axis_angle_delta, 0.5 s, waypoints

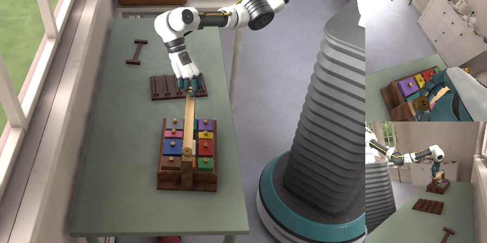R 537 -381 184, 0 0 -100, 30 95 0, 22, tips 14 28 124, 24 66 125, 6 64 126, -10 40 66, -22 39 59. Base. Camera 1321 267 1030, -54 -47 -70, -66 75 0

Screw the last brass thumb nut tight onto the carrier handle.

position: -0.1 0.0 0.0; rotation: 0.00 0.00 -1.00 55.9; gripper: 0.5; thumb: 0.2 1.4 -0.3; index: -0.1 -0.7 -0.2; middle: 0.0 -0.5 -0.2; ring: 0.0 0.0 -0.5; little: 0.1 0.0 -0.5
base: 0.0 0.0 0.0
